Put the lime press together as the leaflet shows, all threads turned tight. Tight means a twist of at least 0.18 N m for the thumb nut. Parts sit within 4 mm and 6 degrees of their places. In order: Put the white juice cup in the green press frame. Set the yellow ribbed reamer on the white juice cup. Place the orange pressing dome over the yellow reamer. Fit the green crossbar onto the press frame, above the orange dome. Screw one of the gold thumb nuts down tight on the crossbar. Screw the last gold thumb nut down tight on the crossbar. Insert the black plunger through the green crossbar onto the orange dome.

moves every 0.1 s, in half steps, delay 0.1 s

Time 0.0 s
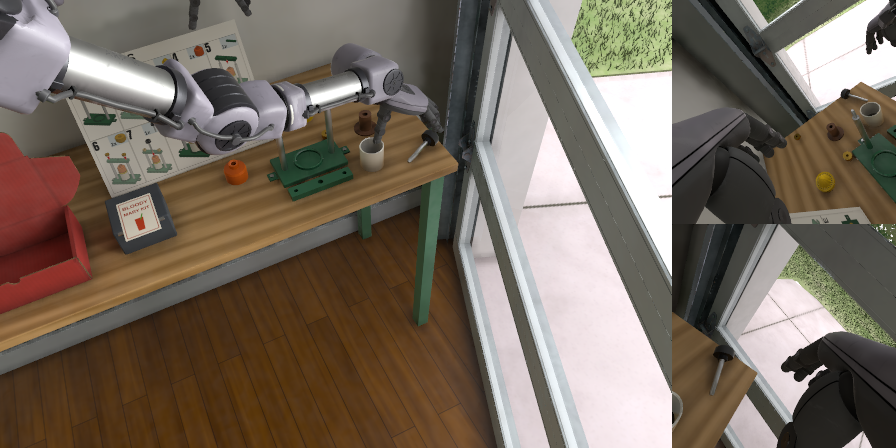C550 R523695475500600500591500541096t515488623i526605624m505606625r484606622l460602603e452620402 L430652521500600500409500459096t515512623i526395624m505394625r484394622l460398603e329622498

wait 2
Lr501511501l500502501
Lr504542494l505524507
Lr505563467l511553495
Lr504552447l512561467
Lr501524456l508540453
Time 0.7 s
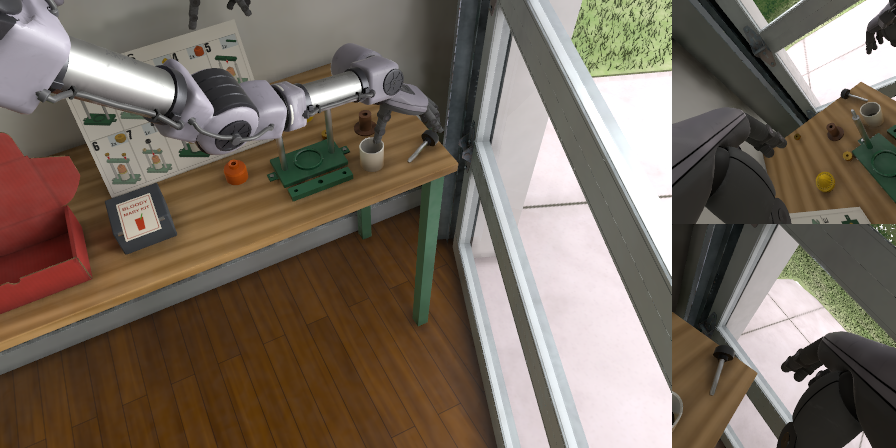C550 R523695475500600500591500541096t515488623i526605624m505606625r484606622l460602603e452620402 L430652521500600500409500459096t515512623i526395624m505394625r488448604l469438607e329622498

Lr500505478l502512465
Lr500501493l499499484
Lr500500495l500499494
Ll500500496 B501500497
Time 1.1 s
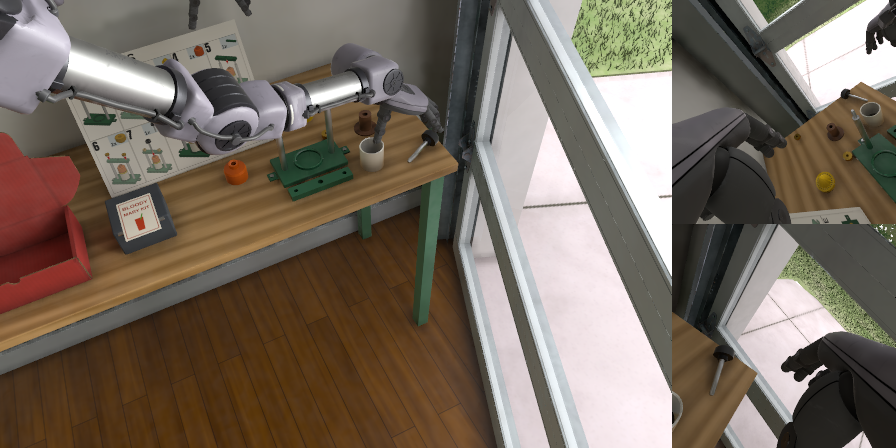C550 R523695475500600500591500541096t515488623i526605624m505606625r484606622l460602603e452620402 L430652521500600500409500459096t515512623i526395624m505394625r489461569l473462563e329622498

B503498488
B505497475
B508495463
B511493453
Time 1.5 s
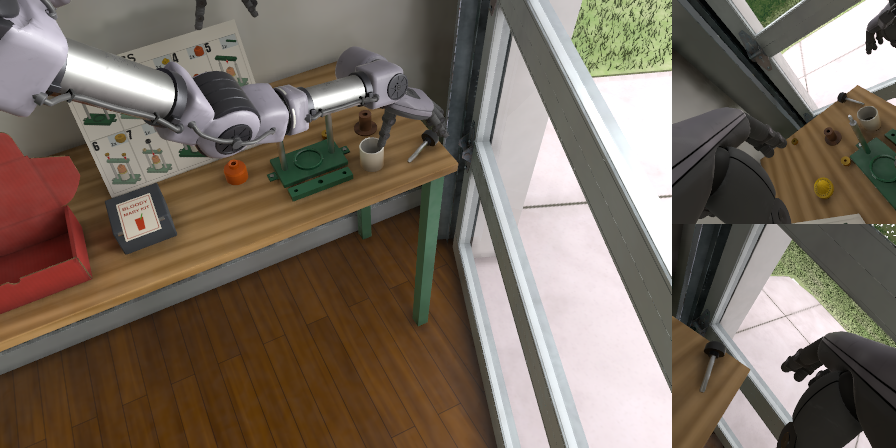C550 R527695469500600500593500538096t515488623i526605624m505606625r484606622l460602603e453620400 L436652519500600500407500462096t515512623i526395624m505394625r489460566l473463560e334622500

B513492443
B514491435
B515490430
B516490425
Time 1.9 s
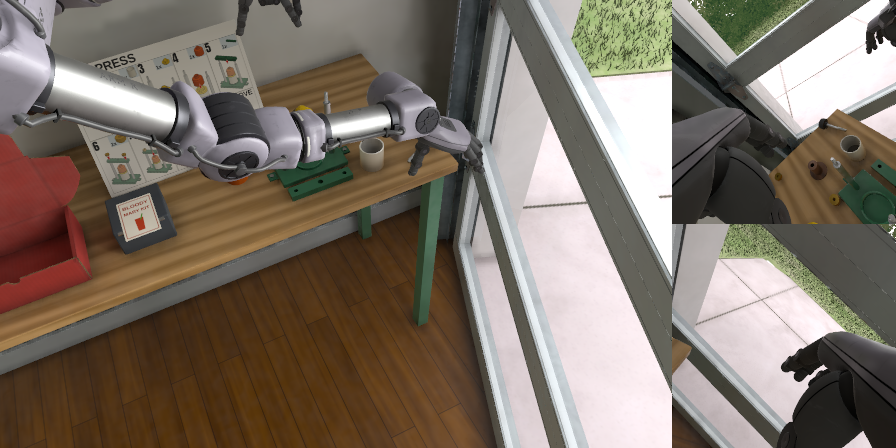C550 R543695439500600500598500519096t515488623i526605624m505606625r484606622l460602603e459620383 L464652506500600500402500481096t515512623i526395624m505394625r489460566l473463560e365622506

B517490424
B517489425
B516489425
B515490430
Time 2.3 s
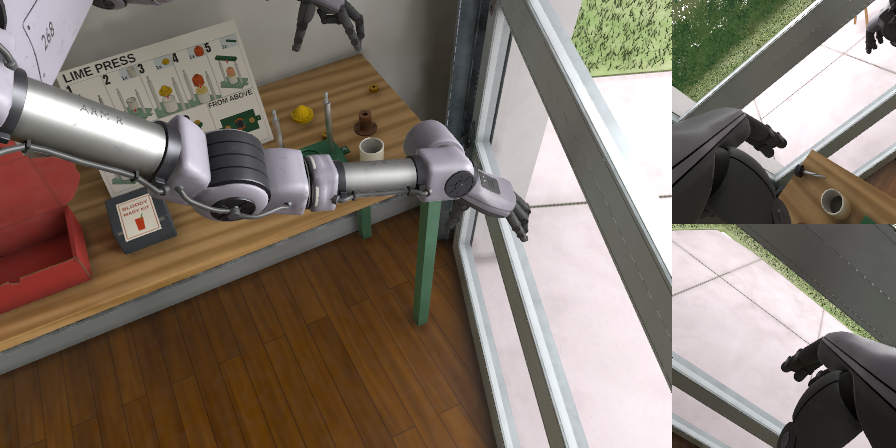C550 R556695400500600500600500496096t515488623i526605624m505606625r484606622l460602603e460620364 L494652483500600500400500504096t515512623i526395624m505394625r489460566l473463560e397622506

B514491437
B512492444
B510494454
B508496465
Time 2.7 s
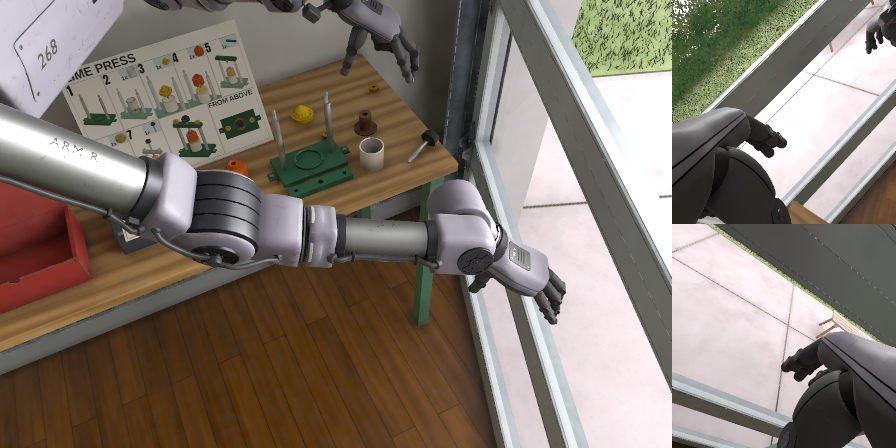C550 R559695370500600500598500480096t515488623i526605624m505606625r484606622l460602603e459620353 L512652462500600500402500520096t515512623i526395624m505394625r489460566l473463560e416622503

B505497477
B503498488
hold
hold
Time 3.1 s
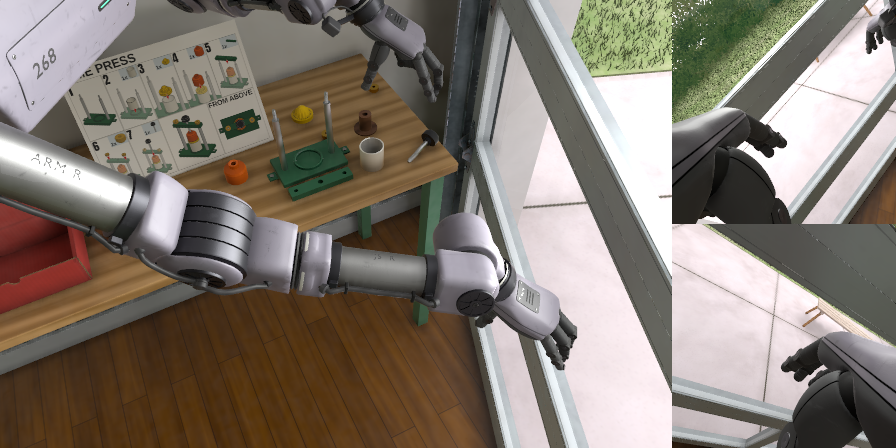C550 R558695356500600500596500472096t515488623i526605624m505606625r484606622l460602603e458620347 L519652451500600500404500528096t515512623i526395624m505394625r489460566l473463560e427622500

hold
hold
hold
L497516512502486499500
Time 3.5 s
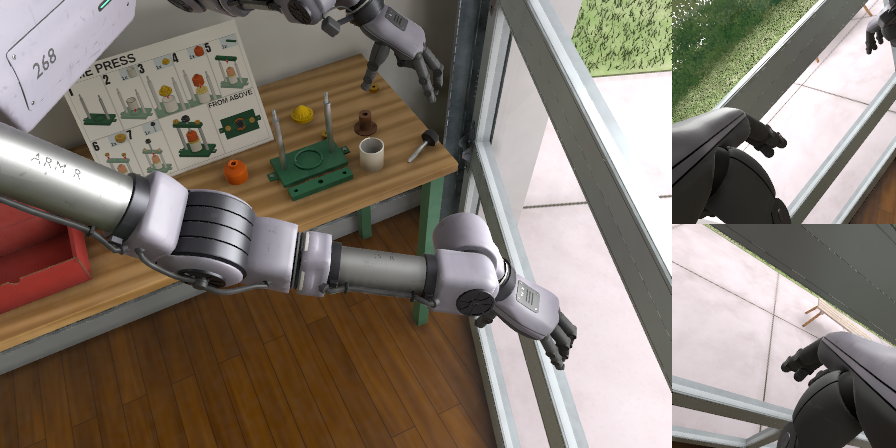C550 R558695356500600500596500472096t515488623i526605624m505606625r484606622l460602603e458620347 L519652452500600500404500528096t515512623i526395624m505394625r489460566l473463560e426622500

L495532524502472499500
L492540527503466501500
L493540529504464500500
L492538527506464500500
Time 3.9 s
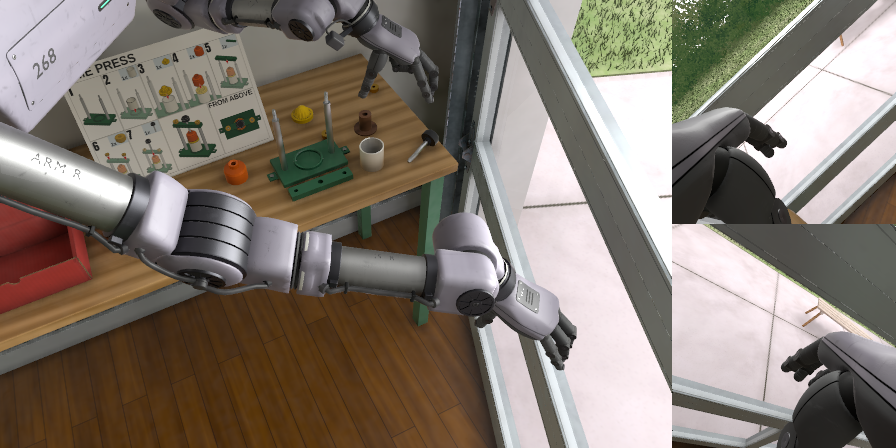C550 R558695356500600500596500472096t515488623i526605624m505606625r484606622l460602603e458620347 L517659458500600502400500505096t515512623i526395624m505394625r489460566l473463560e420627491

L490538528506464500500t500498501i500501501m500502500
L491532525504464500500t500495501i500505501m500505500
L493528520504464500500t500492501i499508501m500508500
L496524517504464500500t500493501i499509500m500510500
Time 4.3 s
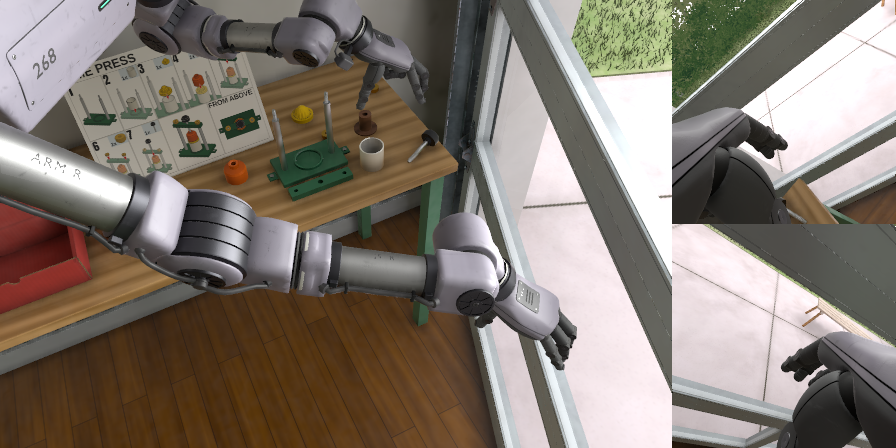C550 R558695356500600500596500472096t515488623i526605624m505606625r484606622l460602603e458620347 L515667463499600505403500477092t515507624i525402627m505398625r489460566l473463560e415632480

L495522515504464500500t500494500i499506499m500510500
L497520514504464500500t500495500m500505500
L497522514503464503500t500495500i500498499m500504500
L498524516503464503500t500496500i500501499
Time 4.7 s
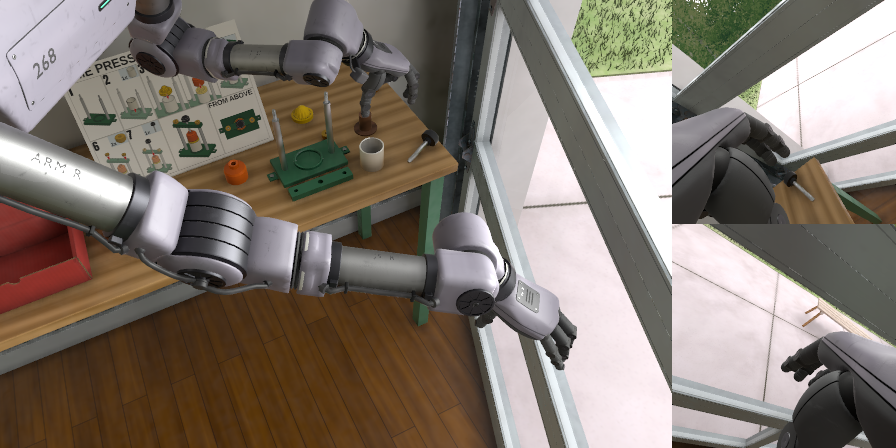C550 R558695356500600500596500472096t515488623i526605624m505606625r484606622l460602603e458620347 L515672466496600507413500452078t515500624i525408626m505407625r489460566l473463560e416636470

L497526519505464502500t500495501i500501500m500503500r500500499
L496532521505464502500t500499500i500500499m500501500
L495536524503466503500i500501500
L495542528503464503500m500499500
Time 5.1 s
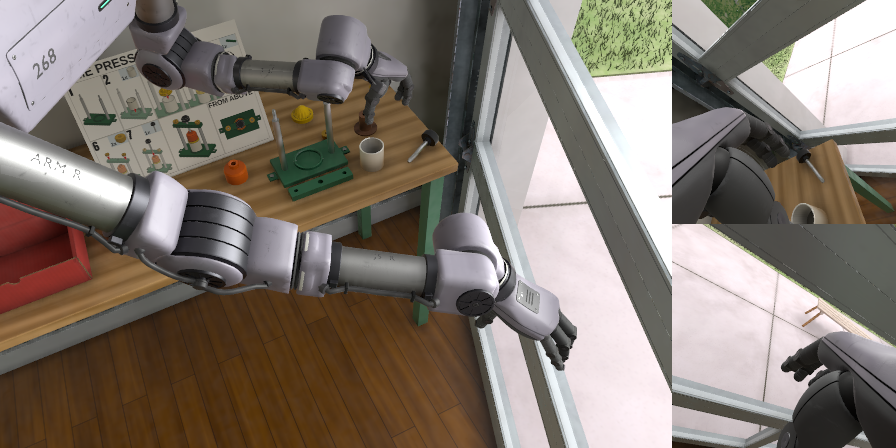C550 R558695356500600500596500472096t515488623i526605624m505606625r484606622l460602603e458620347 L514678471492599508429500430074t515497625i525408625m505409625r489460566l473463560e419638465

L493546529503464503500i500501500
L494548531503464503500
L494548533502466504500
L495552535502466504500
